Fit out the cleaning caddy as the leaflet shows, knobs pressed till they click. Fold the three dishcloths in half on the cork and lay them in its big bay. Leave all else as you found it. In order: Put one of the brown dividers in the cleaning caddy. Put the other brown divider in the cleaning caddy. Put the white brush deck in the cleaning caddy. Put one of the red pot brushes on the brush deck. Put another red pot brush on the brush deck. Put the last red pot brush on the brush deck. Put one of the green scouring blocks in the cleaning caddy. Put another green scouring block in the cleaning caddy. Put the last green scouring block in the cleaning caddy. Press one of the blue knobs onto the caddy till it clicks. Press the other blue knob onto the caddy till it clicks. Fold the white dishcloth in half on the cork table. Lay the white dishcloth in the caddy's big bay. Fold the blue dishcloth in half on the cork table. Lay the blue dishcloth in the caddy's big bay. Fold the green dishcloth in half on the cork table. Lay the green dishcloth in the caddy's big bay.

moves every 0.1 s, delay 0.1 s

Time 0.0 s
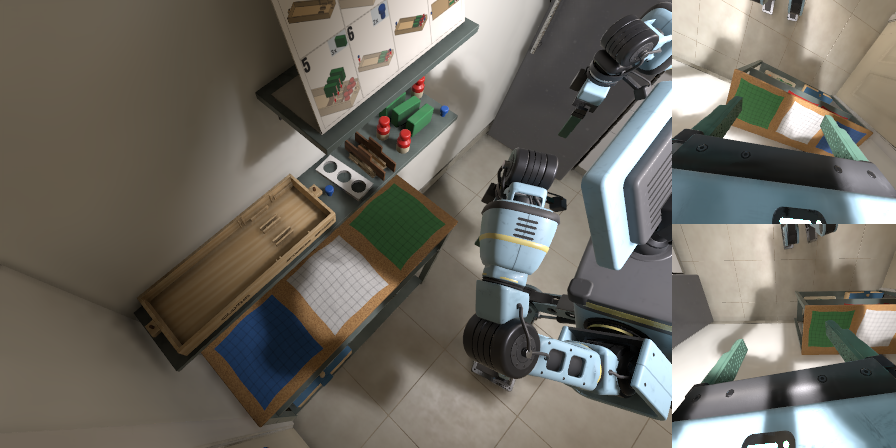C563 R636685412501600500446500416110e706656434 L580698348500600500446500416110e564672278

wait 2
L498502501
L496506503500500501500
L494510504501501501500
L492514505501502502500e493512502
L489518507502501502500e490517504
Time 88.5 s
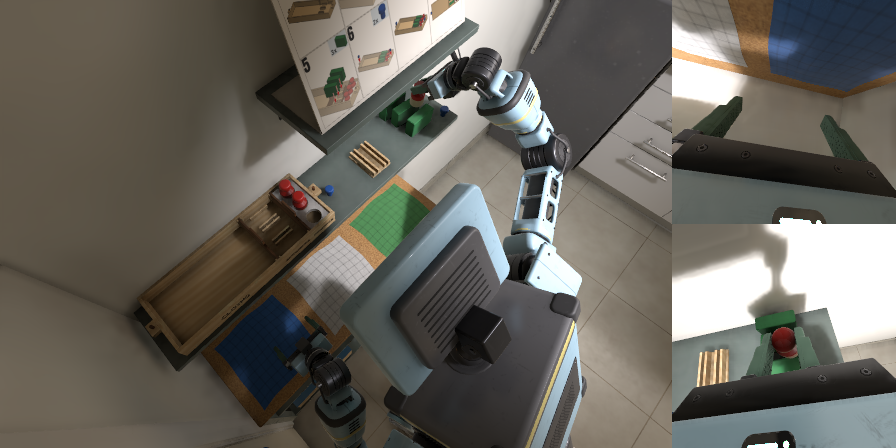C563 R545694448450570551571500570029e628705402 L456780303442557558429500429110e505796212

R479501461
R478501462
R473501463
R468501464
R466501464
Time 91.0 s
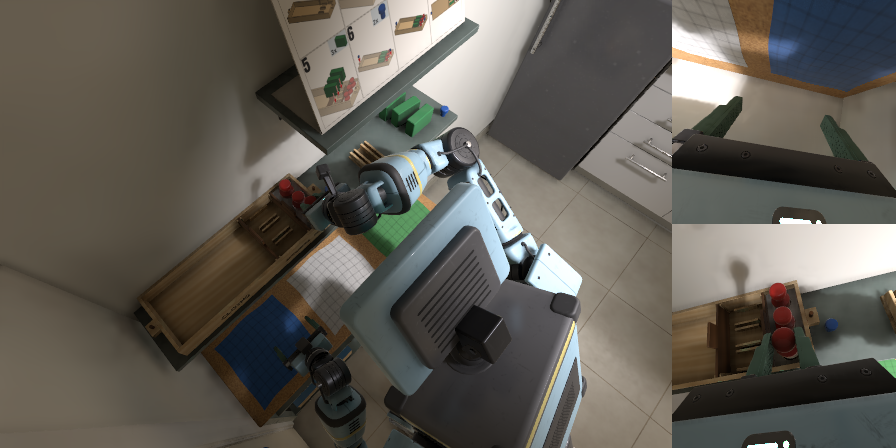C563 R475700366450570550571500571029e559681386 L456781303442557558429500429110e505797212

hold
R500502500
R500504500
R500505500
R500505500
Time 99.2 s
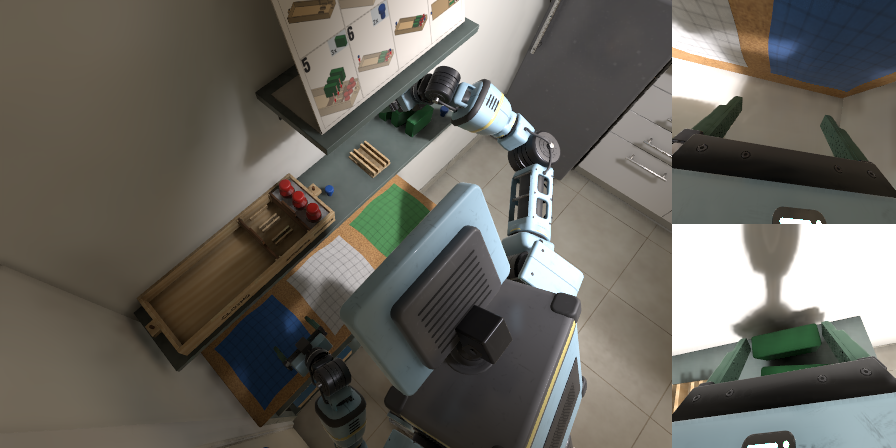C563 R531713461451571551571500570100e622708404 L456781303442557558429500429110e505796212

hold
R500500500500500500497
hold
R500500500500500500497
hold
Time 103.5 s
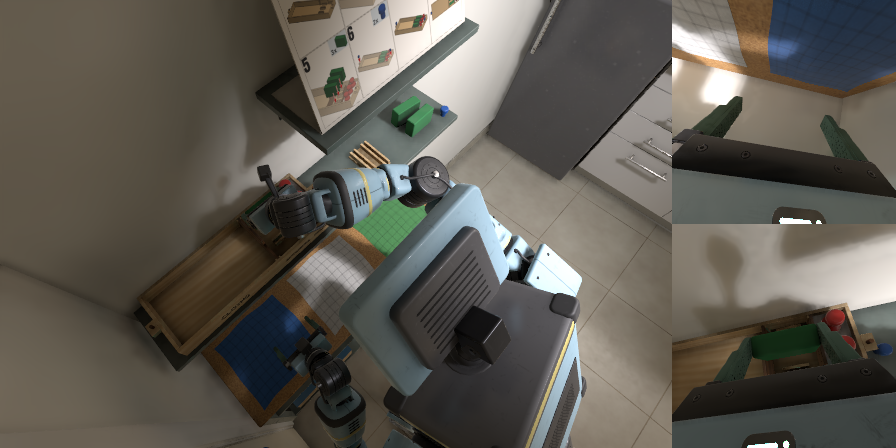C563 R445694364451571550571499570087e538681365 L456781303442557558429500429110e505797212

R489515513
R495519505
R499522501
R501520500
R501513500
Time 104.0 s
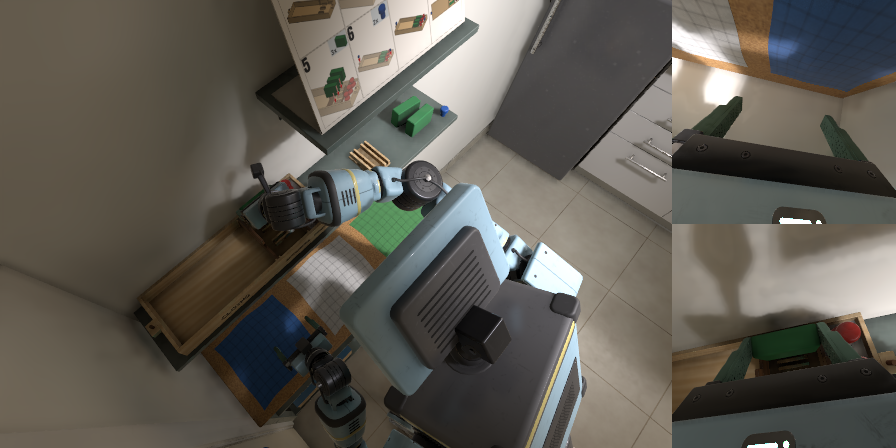C563 R441704368450571550571500571087e537686368 L456781303442557558429500429110e505797212

hold
hold
hold
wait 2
R499500500
R499501500
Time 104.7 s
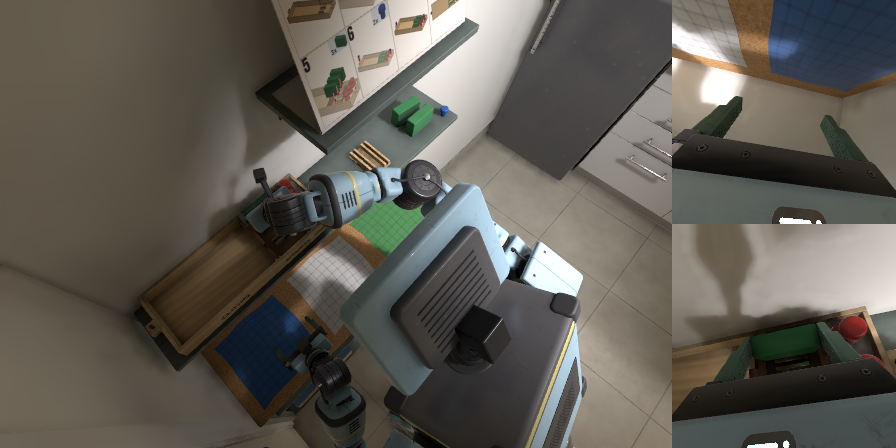C563 R441706368450571550571500571087e537687368 L456781303442557558429500429110e505797212

R499503501
R500504501
R500505500
R500505500
R500505500
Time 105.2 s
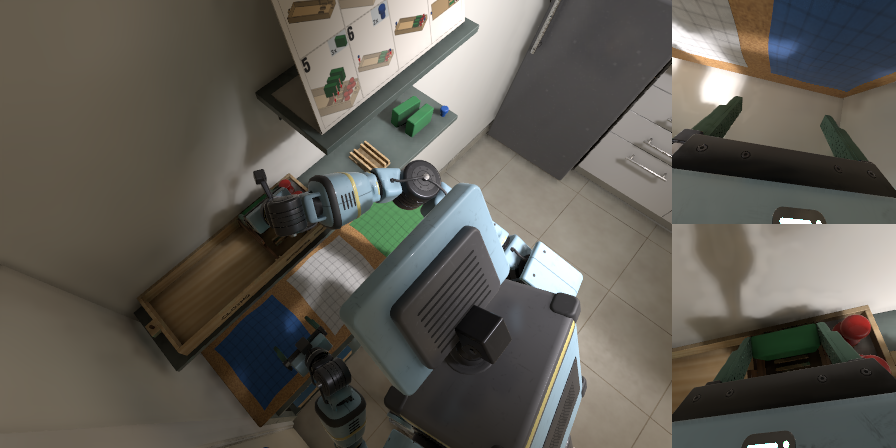C563 R441708369450571550571500571087e537688369 L456781303442557558429500429110e505797212

R500505500
R500505500
R500505500
R500505500
R500504500
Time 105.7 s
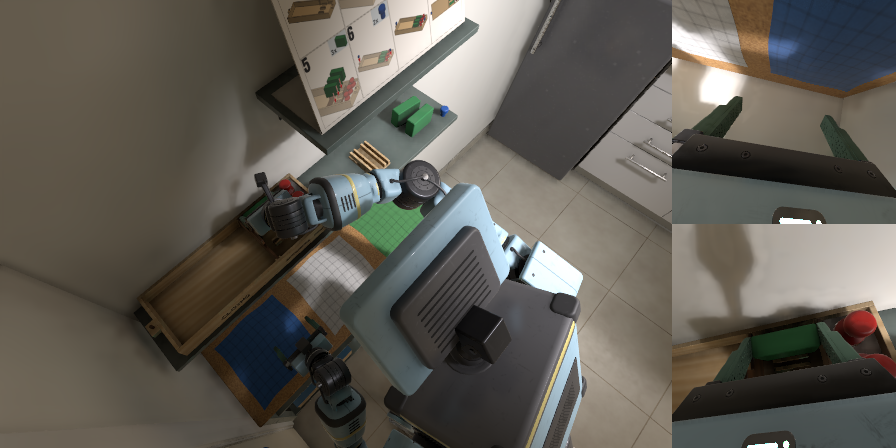C563 R441711368450571550571500571087e537689370 L456781303442557558429500429110e505797212

R500500500
hold
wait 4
R500500500500500500509
hold
hold
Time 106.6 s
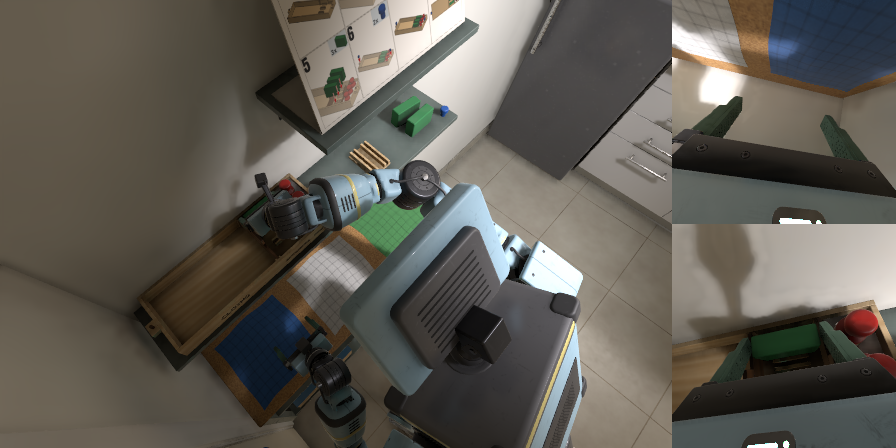C563 R441711368450571550571500571096e537689370 L456781303442557558429500429110e505797212

hold
R500491501
R500482501
R500477499
R500479499
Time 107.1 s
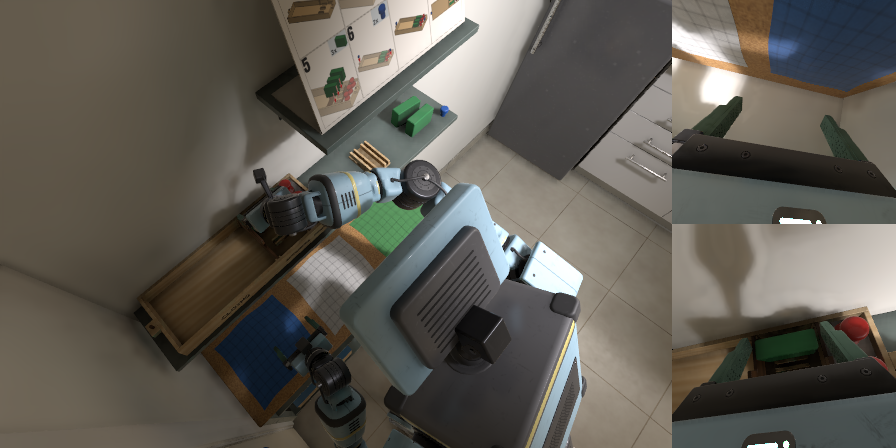C563 R441705369450571550571500571096e537686368 L456781303442557558429500429110e505797212

R500487500
hold
R500500500
hold
R504499499
R520498493
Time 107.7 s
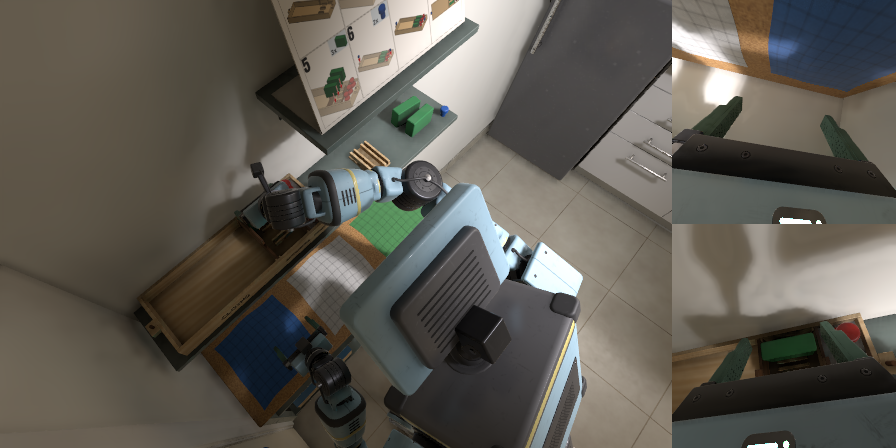C563 R441701368450571550571500571096e537685367 L456781303442557558429500429110e505797212

R538496488
R547494485
R548495487499499500497
R542498500499493498500
R536500516499486497497
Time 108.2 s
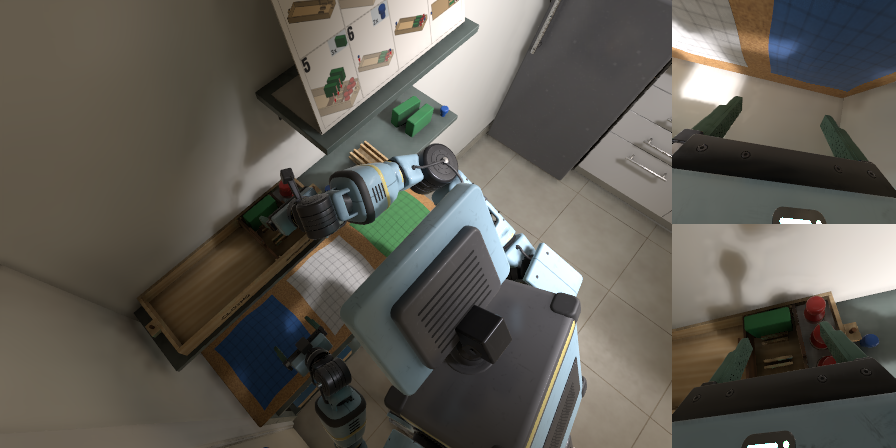C563 R461699363449571549569500572093e551682381 L456781302442557558429500430110e505797212

R534501525500483497500
R533501526500482497497
R533502524500482497500
R533502524499482497497e547514525
R534501524499482498500
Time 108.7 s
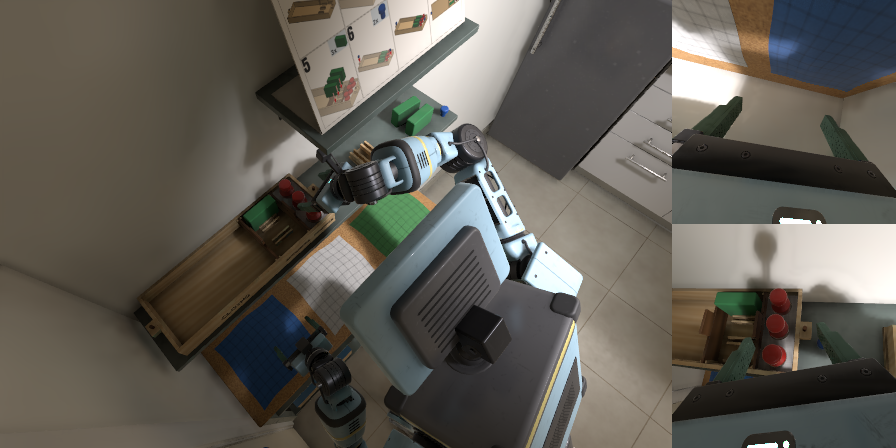C563 R479700375440573531543497590084e575690398 L456781303442557558429500430110e505797212

R534501524500482498497
R534501523500482497500
R534501523500482497497
R534501524500482497500
R534502524500482497497
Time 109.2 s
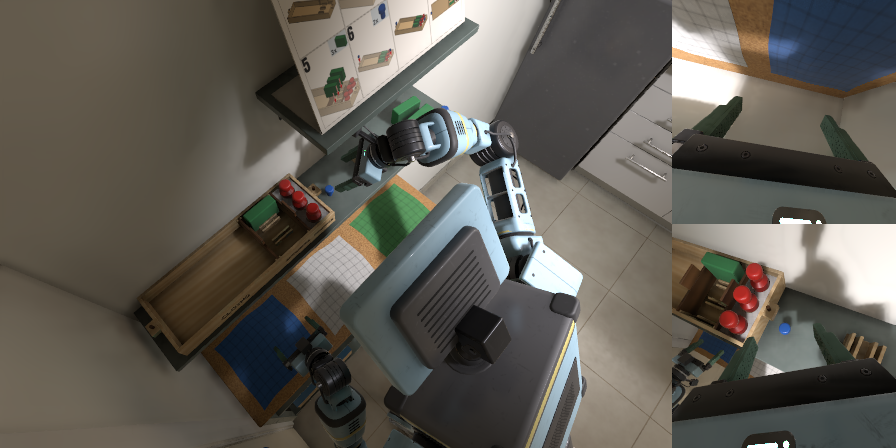C563 R498700388436576509510496599078e597699405 L456781303442557558429500430110e505797212

R535502524500482498500
R535501524500482498497
R535501524500482497500
R534502524500482497497e522504498
R532503529500484498500
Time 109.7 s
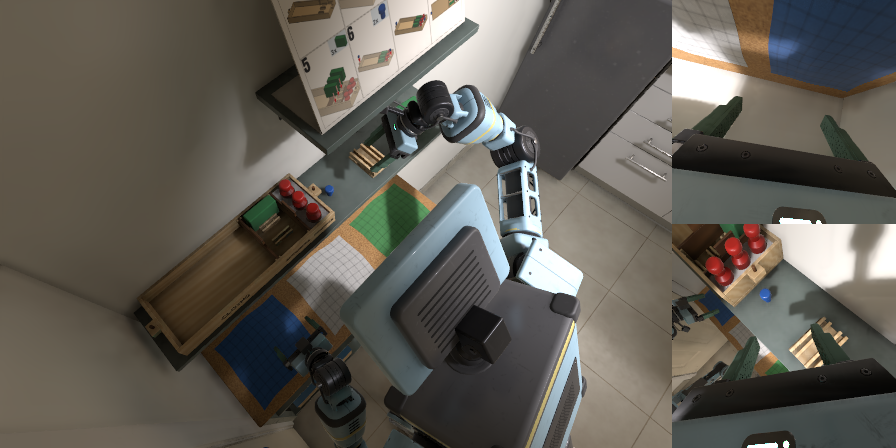C563 R517701401440579488477497597069e612705406 L456781303442557558429500430110e505797212

R530503534500486498497
R529505536500488498500
R529505536501488498497
R529505535501488498500
R528504535500487498497
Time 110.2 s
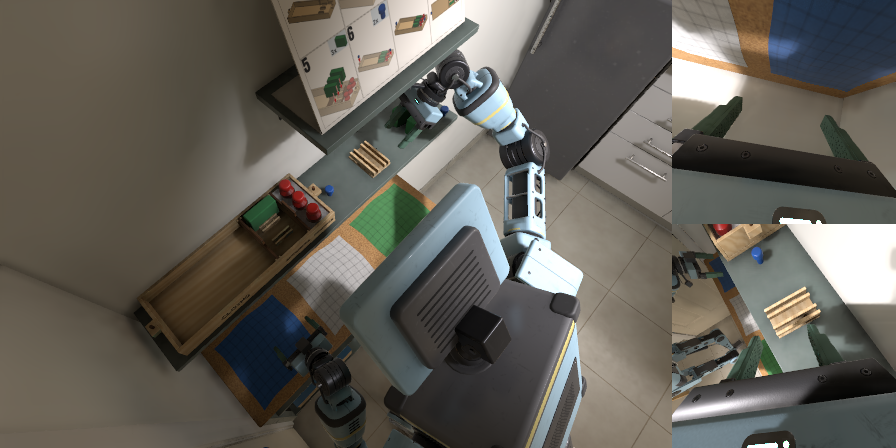C563 R533703420447580474453498588063e615706405 L456781303442557558429500429110e505797212

R528504536500487498500
R527504535500488498497
R521503527501491498500e491485498
R514503518501494499497e498480497
R511501513501496499500e498481497
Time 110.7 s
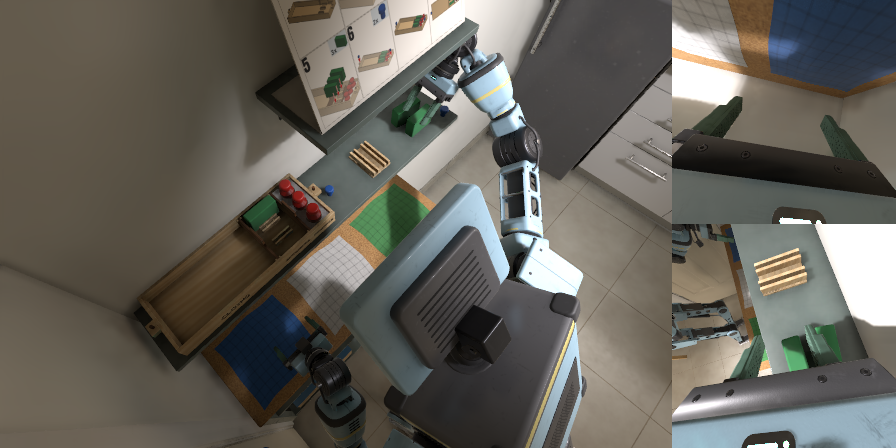C563 R546705437455581463436500577054e610700405 L456781303442557558429500429110e505797212

R510502513501496499497e495480497
R510502514501495499500e492477495
R508500510500497499497e493483495
R504499504e497493497
R501500501501500500497
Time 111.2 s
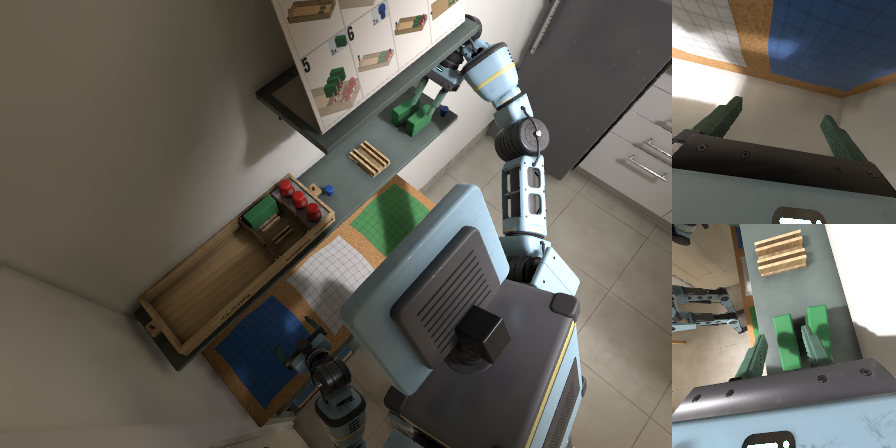C563 R551705443459582460431500572048e607692403 L456781303442557558429500429110e505797212

R500501501
R500501501500500500497
hold
hold
R500506499500500500497
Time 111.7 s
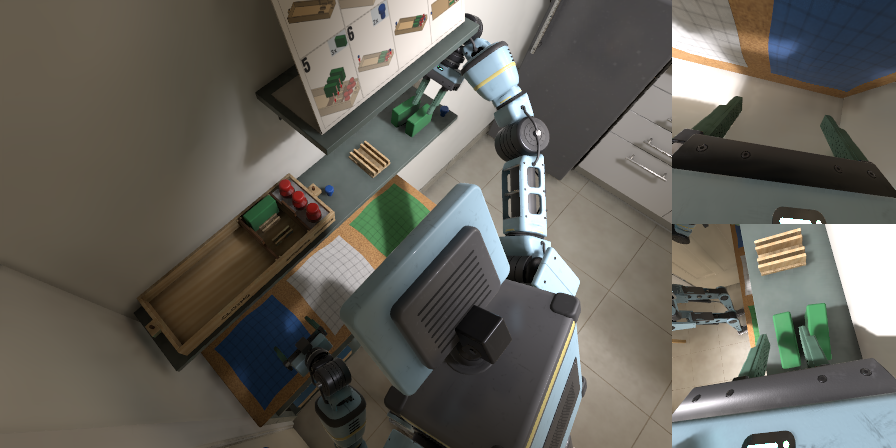C563 R551705443459582460431500572042e607692403 L456781303442557558429500429110e505797212

R499511498
R499514498
R498513498
R498513499
R498512499
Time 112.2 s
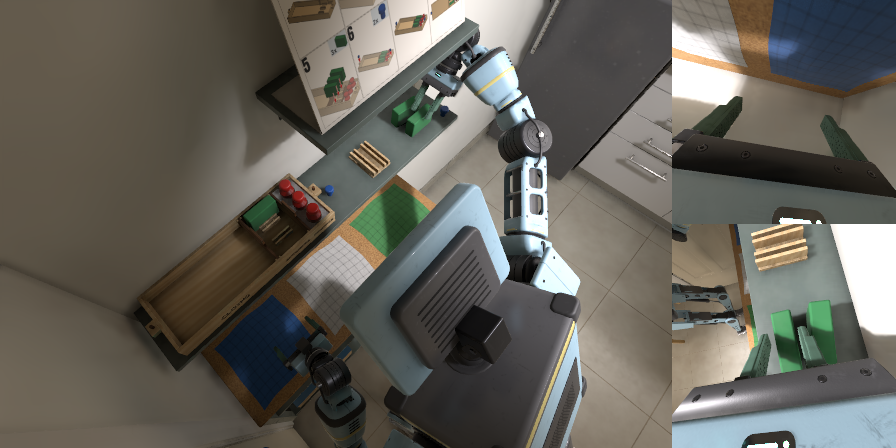C563 R551711442459582460431500572039e612696404 L456781303442557558429500429110e505797212

R500508499
hold
hold
hold
R499500500500500500497
hold
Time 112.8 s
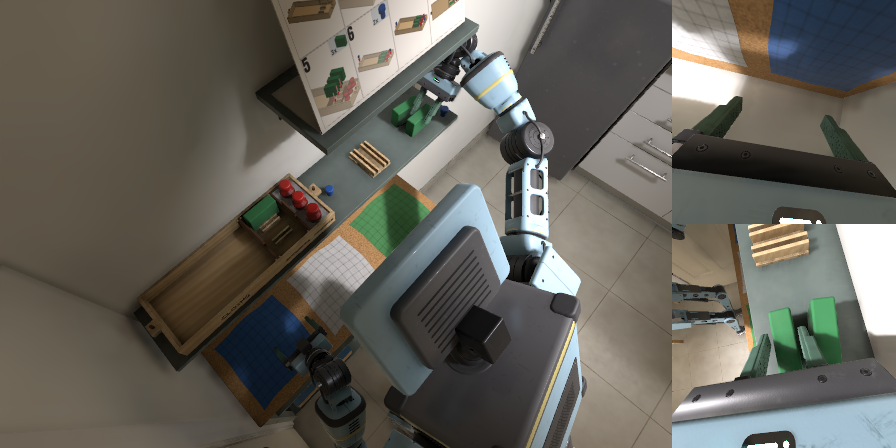C563 R550714442459582460431500572039e613697404 L456781303442557558429500429110e505797212

R500500500500500500497
hold
R500500500500500500497
R500500500
R500500500500500500497
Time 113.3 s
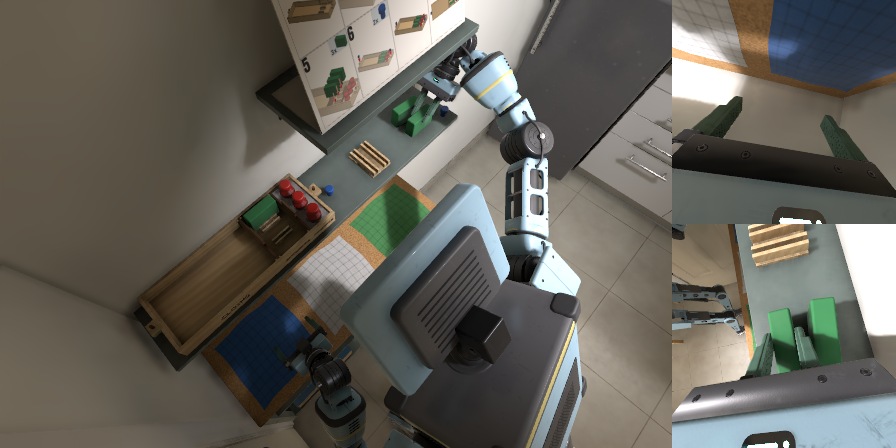C563 R550714442459582460431500572030e613697404 L456781303442557558429500429110e505797212

hold
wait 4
R500492499
R498485495
R493484482500499500500
R488487470
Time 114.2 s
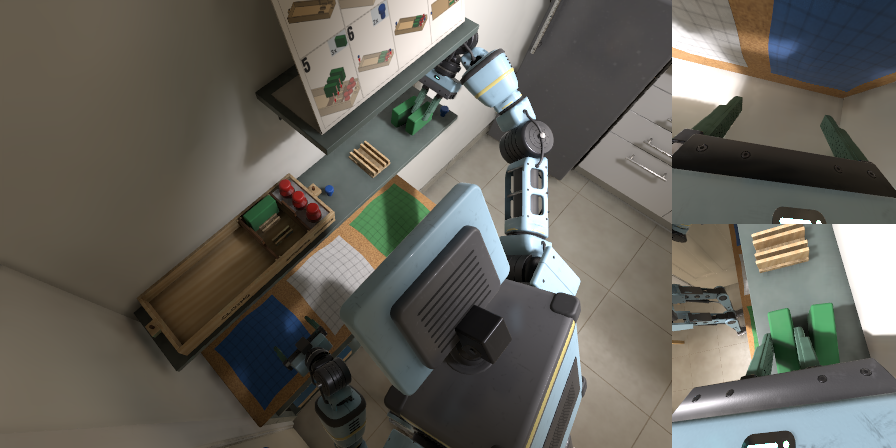C563 R549709438459582460430500572029e613696404 L456781303442557558429500429110e505797212

R486489464
R485490463
R485490463
R484490463499499500500
R478492463e496502501
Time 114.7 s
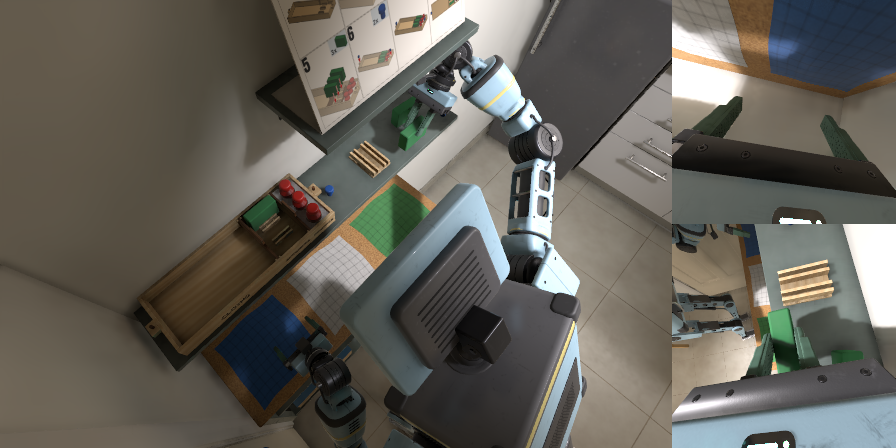C563 R541704419459582460430500571029e618697403 L456781303442557558429500429110e505797212

R471495462
R467497461
R467496460
R468496460
R468496461
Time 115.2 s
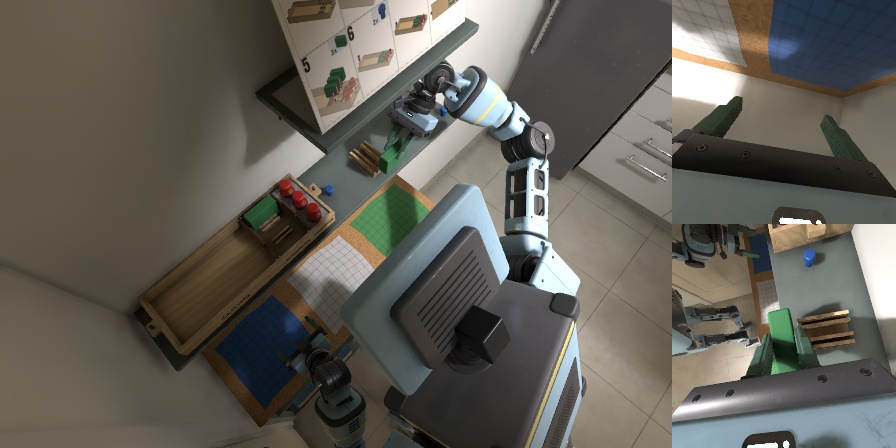C563 R525701397460582459429500571029e611695404 L456781303442557558429500429110e505797212

R467496461
R467497461
R468497461
R467496461
R465497462
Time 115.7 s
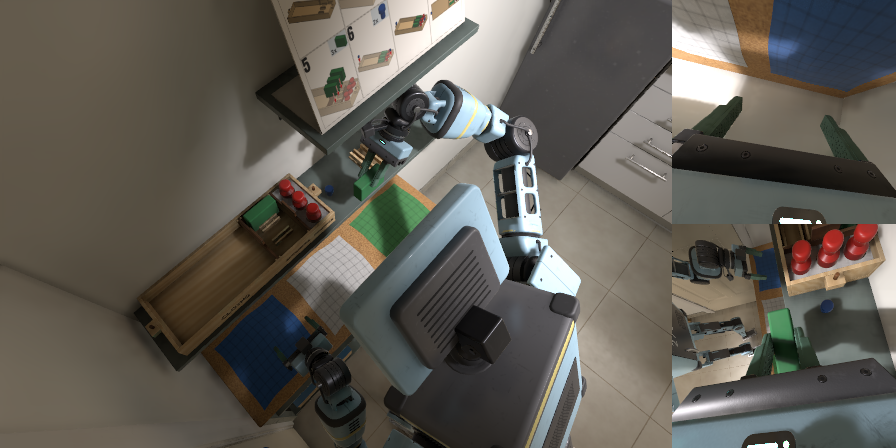C563 R507699376460582459429501571029e597690402 L456781303442557558429500429110e505797212

R463499462
R462500463
R462500463e465486487
R462500463
R462499463
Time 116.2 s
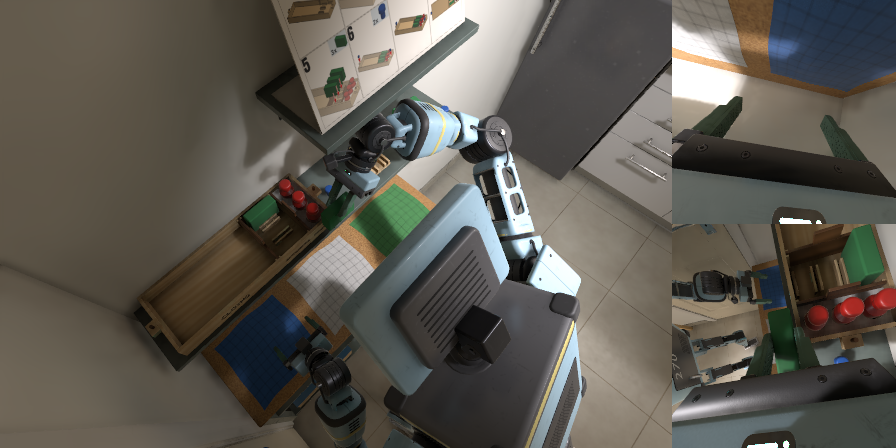C563 R487699355460582459429501571029e578683396 L456781303442557558429500429110e505797212

R462499463
R462500465
R461500479
R461500495e468498479
R463500515e473500481
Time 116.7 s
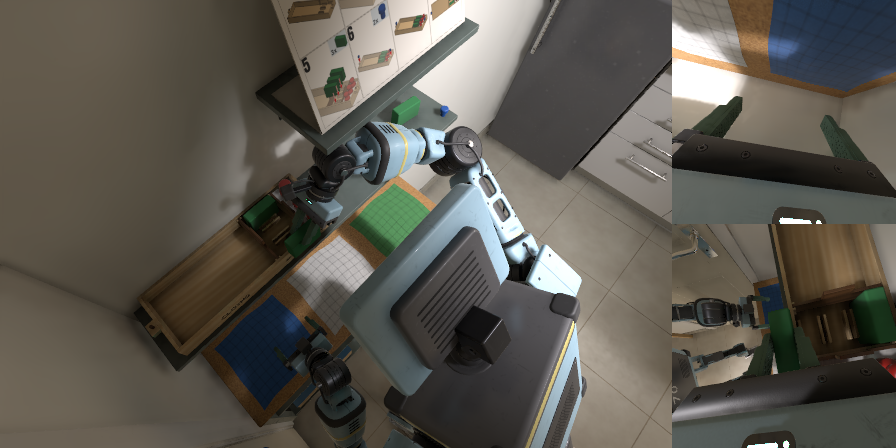C563 R466699342460582459429501571029e557680384 L456781302442557558429500429110e505797212

R466501528
R469501533
R471501531
R479505522
R491511509
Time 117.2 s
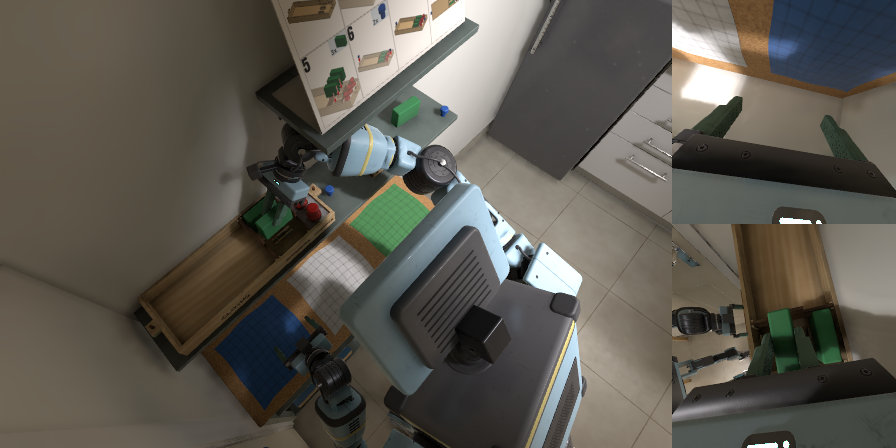C563 R450700356460582459429501571029e543684374 L456781303442557558429500429110e505797212

R499515503
R501517501
R500512501
hold
R500501499
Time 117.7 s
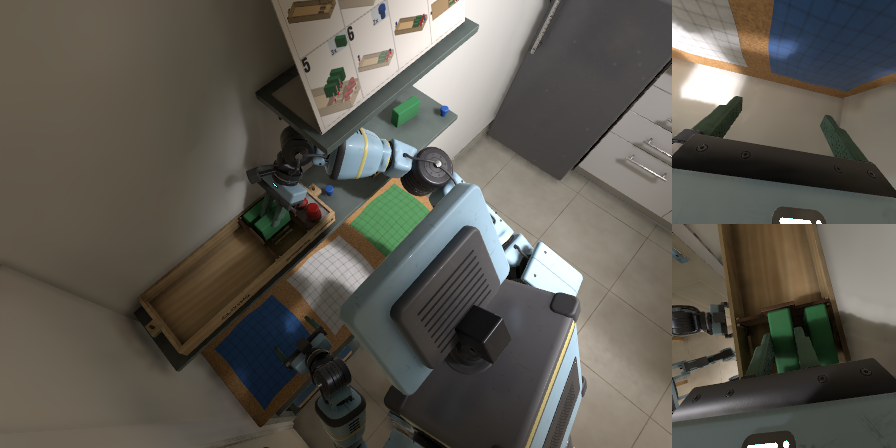C563 R449707357460582459429500571029e544687377 L456781303442557558429500429110e505797212

hold
hold
R500501501
R500503500
R500505500
R500506500
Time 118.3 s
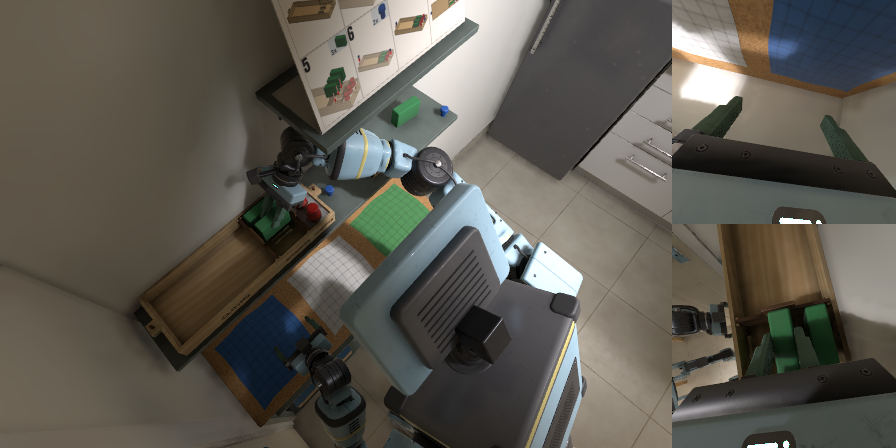C563 R449708356460582459429500571029e545687378 L456781303442557558429500429110e505797212

R500505501
R500505501
R500505500
R500505499
R500505500
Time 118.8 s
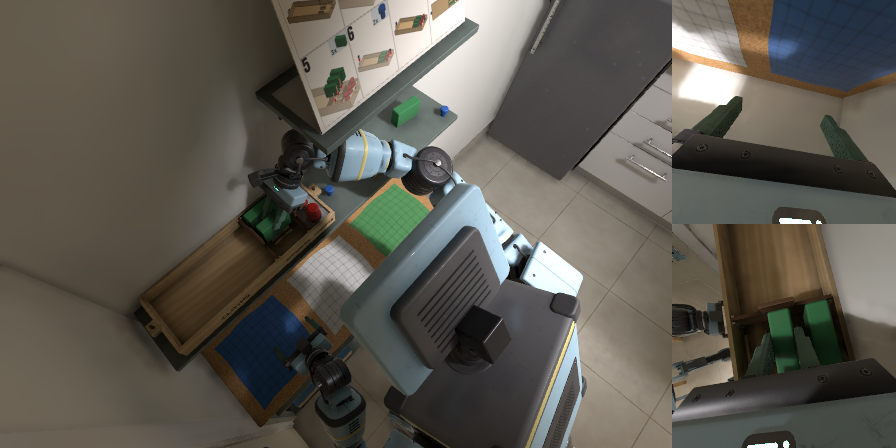C563 R449710357460582459429500571029e545689379 L456781303442557558429500429110e505797212

R500506500
R500504500
R500500500
hold
hold
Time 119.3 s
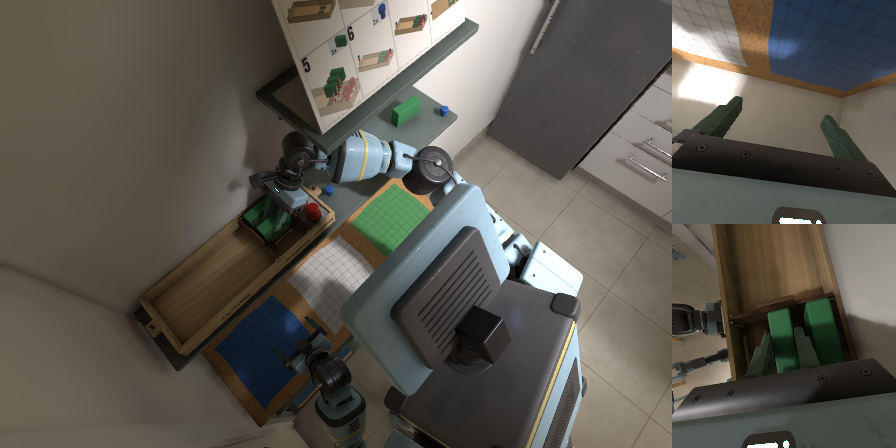C563 R450711357459582459429500571029e545689379 L456781303442557558429500429110e505797212

hold
hold
hold
R500500500500500500508
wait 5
R500490500
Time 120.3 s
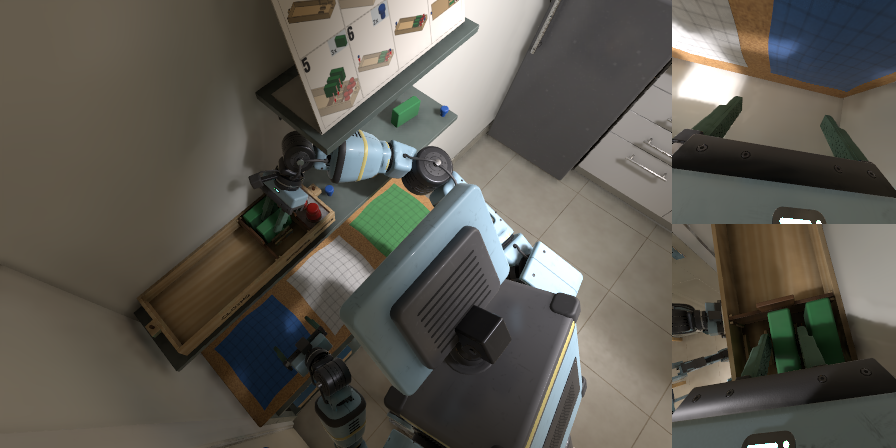C563 R450711357460582459429500571037e545689379 L456781303442557558429500429110e505797212

R500481500
R500476499
R500478499
R500486500
hold
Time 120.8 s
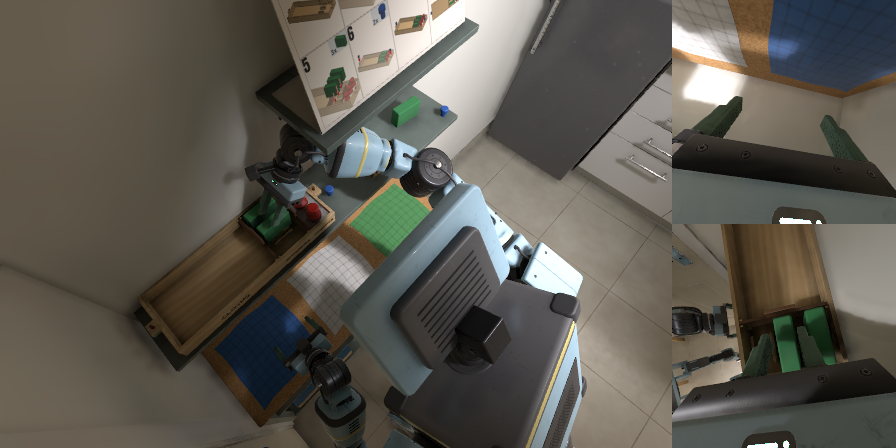C563 R450702356460582459429500571037e543684375 L456781302442557558429500429110e505797212

hold
hold
R516500513
R532501527
R540500535500501500500
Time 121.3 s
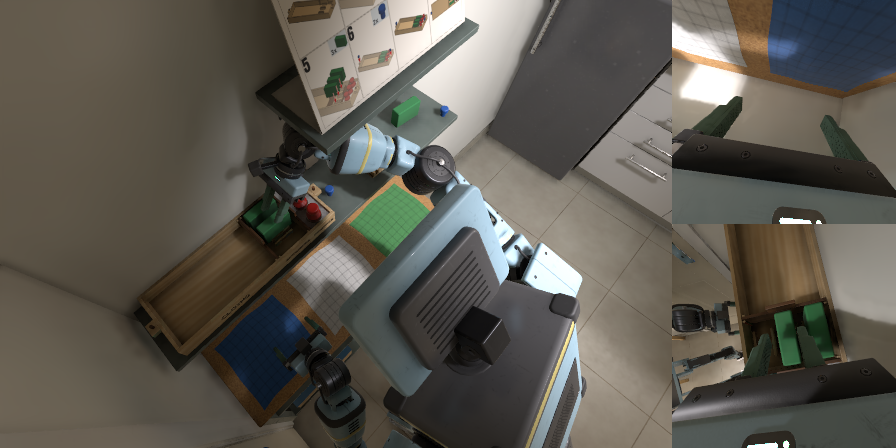C563 R456701362459582460429500571037e550685381 L456781302442557558429500429110e505797212

R540501534
R538500532
R538501532501500500509e536503522
R537501535e536502518
R536501537500501500500
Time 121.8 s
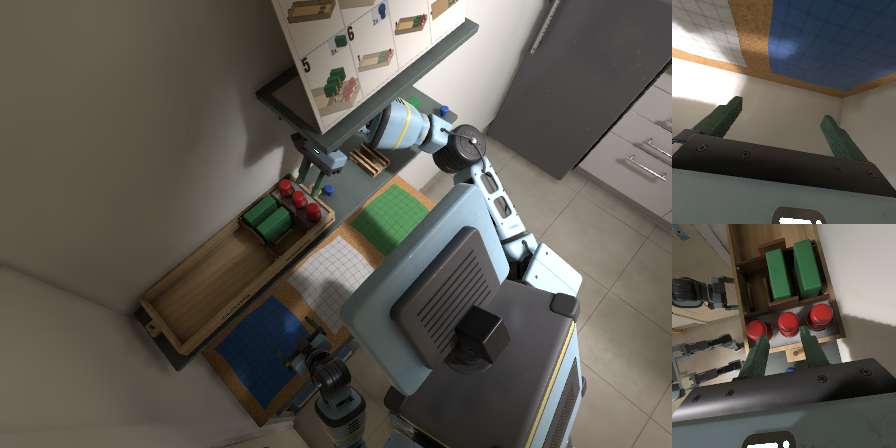C563 R477702380459582461430499572046e570687395 L456781303442557558429500430110e505797212

R534501538499502499500
R534501538500502499500
R534501538500502500500
R535501537500502500500
R535501538500502500500
